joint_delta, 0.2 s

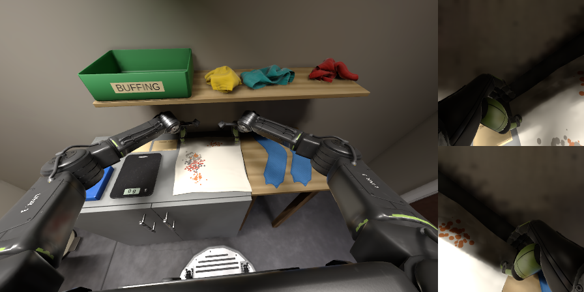R joints 67 25 -79 69 42 -57 52, 649 -138 827, 0 1 -100, 100 1 0, 36, tips 15 21 124, 21 72 125, 4 72 125, -12 73 122, -28 75 109. L joints 70 24 -81 67 44 -57 53, 658 134 835, 1 0 -100, -100 0 -1, 36, tips 15 -21 124, 21 -72 125, 4 -72 125, -12 -73 122, -28 -75 109. Torso joints 414. Base. Camera 103 -6 1381, 66 -5 -75, -8 -100 0

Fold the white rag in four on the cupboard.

R497499498502494498507501t500501500i500500500m500500500r500500500l500500500 L498496499495495500503501t499500500i500500500m500500500r500500500l500500500 B500500500
